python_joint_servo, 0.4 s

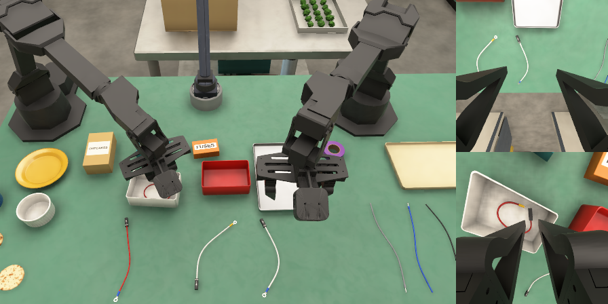R joints 51 27 84 8 72 23, 330 -96 63, -13 6 -99, -42 90 11, 17. L joints 37 28 59 -1 92 34, 459 176 174, 1 1 -100, 5 100 1, 66. Camera 793 36 736, -62 3 -78, 3 100 1
right.servo_j([0.885, 0.464, 1.465, 0.143, 1.256, 0.397])
right.gripper.move(0.017)
left.servo_j([0.642, 0.496, 1.027, -0.019, 1.614, 0.589])
left.gripper.move(0.066)

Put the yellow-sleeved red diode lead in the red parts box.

right.servo_j([0.885, 0.481, 1.482, 0.152, 1.218, 0.379])
